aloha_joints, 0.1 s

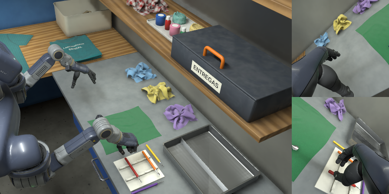R joints -77 39 63 102 -36 -79 -3, 482 -14 71, 0 1 -100, 100 7 0, 19, tips 15 30 124, 24 64 125, 6 64 125, -10 40 66, -22 39 59. L joints 86 54 -56 102 58 -88 -6, 434 448 153, 0 0 -100, -100 0 0, 96, tips 15 12 123, 21 -106 124, 4 -106 125, -13 -107 122, -28 -104 102. Torso joints 550. Base. Camera 99 -885 1126, 37 69 -62, 89 -44 4
[1.509, 0.935, -0.975, 1.777, 1.020, -1.529, -0.112, 1.00, 0.015, 0.012, 0.123, 0.021, -0.106, 0.124, 0.004, -0.106, 0.125, -0.013, -0.107, 0.122, -0.028, -0.104, 0.102, -1.337, 0.685, 1.102, 1.781, -0.634, -1.379, -0.054, 0.20, 0.015, 0.030, 0.124, 0.024, 0.064, 0.125, 0.006, 0.064, 0.125, -0.010, 0.040, 0.066, -0.022, 0.039, 0.059, 0.550, 0.000, 0.000, 0.000]

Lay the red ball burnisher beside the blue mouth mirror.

[1.509, 0.936, -0.974, 1.777, 1.020, -1.530, -0.111, 1.00, 0.015, 0.012, 0.123, 0.021, -0.106, 0.124, 0.004, -0.106, 0.125, -0.013, -0.107, 0.122, -0.028, -0.104, 0.102, -1.291, 0.626, 1.144, 1.840, -0.540, -1.395, -0.139, 0.21, 0.015, 0.030, 0.124, 0.023, 0.064, 0.125, 0.006, 0.064, 0.125, -0.010, 0.040, 0.066, -0.021, 0.039, 0.059, 0.550, 0.000, 0.000, 0.000]
